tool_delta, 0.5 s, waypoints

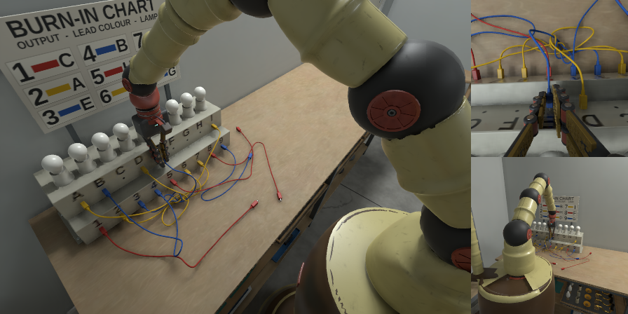R -231 562 562, 1 100 -1, -67 0 -74, 12. Base. Camera 688, 2 70 72, 100 -2 0

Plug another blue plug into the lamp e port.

R495500493500498500497 B500500500
